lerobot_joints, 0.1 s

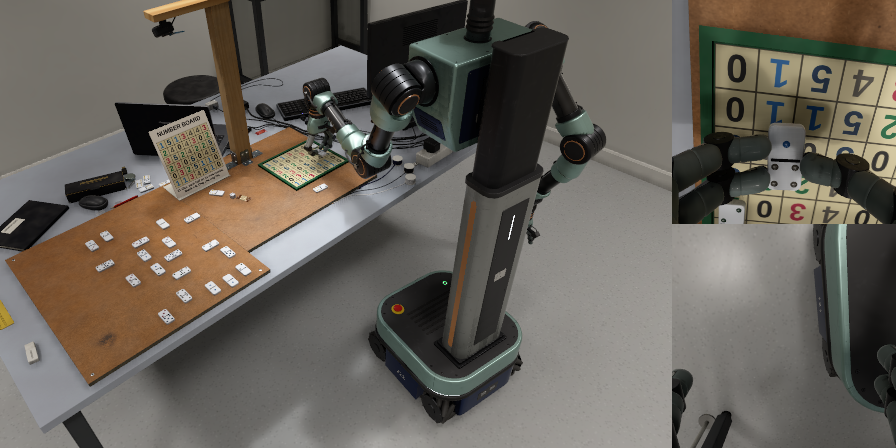R joints -46 10 78 14 -31 -89, 3 -310 446, 0 0 -100, 9 100 0, 126, tips 0 -75 146, 12 74 147, -12 74 147. L joints 21 -6 93 -6 -114 -77, 514 203 789, 0 0 -100, -24 97 0, 18, tips 0 19 130, 12 -16 131, -12 -16 131. Torso joints 656. Base. Camera -864 1012 1793, 65 -41 -64, -55 -83 -3
{"right_j1.pos": -46.3, "right_j2.pos": 10.0, "right_j3.pos": 77.6, "right_j4.pos": 13.5, "right_j5.pos": -31.5, "right_j6.pos": -89.3, "right_grip.pos": 100, "right_thumb_x.pos": 0.0, "right_thumb_y.pos": -74.9, "right_thumb_z.pos": 145.6, "right_index_x.pos": 11.5, "right_index_y.pos": 73.6, "right_index_z.pos": 146.7, "right_middle_x.pos": -11.5, "right_middle_y.pos": 73.6, "right_middle_z.pos": 146.7, "left_j1.pos": 21.3, "left_j2.pos": -5.9, "left_j3.pos": 93.4, "left_j4.pos": -6.1, "left_j5.pos": -114.5, "left_j6.pos": -76.8, "left_grip.pos": 14, "left_thumb_x.pos": 0.0, "left_thumb_y.pos": 18.7, "left_thumb_z.pos": 129.6, "left_index_x.pos": 11.5, "left_index_y.pos": -15.9, "left_index_z.pos": 130.9, "left_middle_x.pos": -11.5, "left_middle_y.pos": -15.9, "left_middle_z.pos": 130.9, "t1.pos": 655.6, "forward.pos": 0.0, "left.pos": 0.0, "turn_left.pos": 0.0}

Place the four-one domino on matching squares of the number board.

{"right_j1.pos": -46.3, "right_j2.pos": 10.0, "right_j3.pos": 77.6, "right_j4.pos": 13.5, "right_j5.pos": -31.5, "right_j6.pos": -89.3, "right_grip.pos": 100, "right_thumb_x.pos": 0.0, "right_thumb_y.pos": -74.9, "right_thumb_z.pos": 145.6, "right_index_x.pos": 11.5, "right_index_y.pos": 73.6, "right_index_z.pos": 146.8, "right_middle_x.pos": -11.5, "right_middle_y.pos": 73.6, "right_middle_z.pos": 146.8, "left_j1.pos": 21.1, "left_j2.pos": -8.0, "left_j3.pos": 93.4, "left_j4.pos": -8.3, "left_j5.pos": -114.4, "left_j6.pos": -80.9, "left_grip.pos": 2, "left_thumb_x.pos": 0.0, "left_thumb_y.pos": 15.8, "left_thumb_z.pos": 128.1, "left_index_x.pos": 11.5, "left_index_y.pos": -13.2, "left_index_z.pos": 129.8, "left_middle_x.pos": -11.5, "left_middle_y.pos": -13.2, "left_middle_z.pos": 129.8, "t1.pos": 655.6, "forward.pos": -0.1, "left.pos": 0.1, "turn_left.pos": 0.0}
